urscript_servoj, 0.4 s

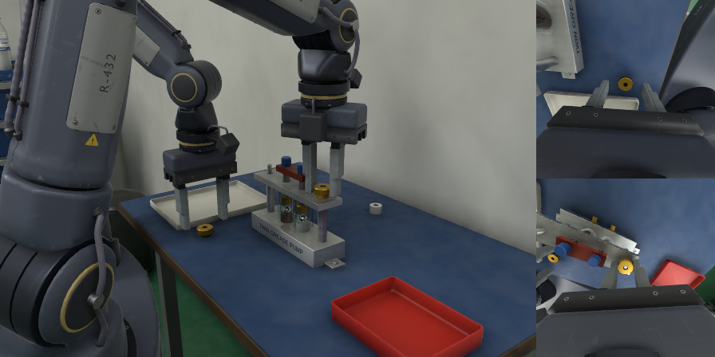R joints -45 27 -23 93 -8 70 -13, 429 -64 119, 0 0 -100, 66 -76 0, 27. L joints -67 16 -37 129 -10 49 -40, 282 90 35, -1 0 -100, -97 -22 1, 60. Torso joints 380. Base. Camera 130 -674 367, 31 89 -33, 94 -34 -3
servoj([-0.7924, 0.4752, -0.3990, 1.6304, -0.1452, 1.2161, -0.2332]) # right
rq_move(193) # right
servoj([-1.1701, 0.2817, -0.6517, 2.2543, -0.1728, 0.8511, -0.6954]) # left
rq_move(116) # left
set_torso([0.380])
set_base([0.000, 0.000, 0.0000])

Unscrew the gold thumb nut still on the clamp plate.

servoj([-0.6552, 0.4573, -0.2105, 1.6282, -0.2317, 1.2327, -1.1304]) # right
rq_move(219) # right
servoj([-1.1693, 0.2834, -0.6514, 2.2548, -0.1721, 0.8494, -0.6959]) # left
